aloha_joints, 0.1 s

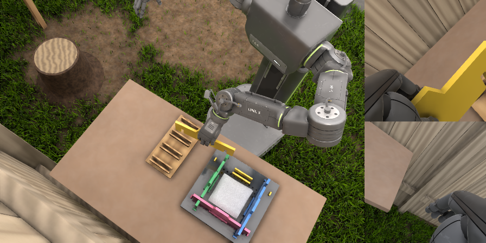R joints -61 69 89 126 87 -81 16, 354 -445 289, 0 0 -100, 100 0 0, 81, tips 13 -10 103, 18 89 104, 3 90 105, -11 90 102, -24 88 86. L joints 118 29 -121 115 67 -69 105, 518 89 199, -1 -2 -100, -97 -23 1, 4, tips 14 -29 105, 18 -47 105, 2 -44 106, -11 -43 102, -23 -42 91. Torso joints 713. Base. Camera 826 333 1249, -25 -30 -92, -77 63 0
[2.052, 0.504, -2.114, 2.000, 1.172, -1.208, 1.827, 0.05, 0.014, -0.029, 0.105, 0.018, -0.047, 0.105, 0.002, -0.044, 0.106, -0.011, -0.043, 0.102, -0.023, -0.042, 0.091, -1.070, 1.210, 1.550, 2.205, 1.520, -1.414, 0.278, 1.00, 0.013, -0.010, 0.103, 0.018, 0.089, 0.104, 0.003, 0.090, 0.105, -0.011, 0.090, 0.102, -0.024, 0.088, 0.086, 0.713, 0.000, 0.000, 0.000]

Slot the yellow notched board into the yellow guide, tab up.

[2.110, 0.766, -2.175, 2.148, 1.135, -1.179, 1.687, 0.00, 0.013, -0.042, 0.101, 0.017, -0.041, 0.104, 0.003, -0.039, 0.103, -0.011, -0.042, 0.102, -0.023, -0.041, 0.092, -1.070, 1.211, 1.551, 2.204, 1.520, -1.416, 0.277, 1.00, 0.013, -0.010, 0.103, 0.018, 0.089, 0.104, 0.003, 0.090, 0.105, -0.011, 0.090, 0.102, -0.024, 0.088, 0.086, 0.712, 0.000, 0.000, 0.000]
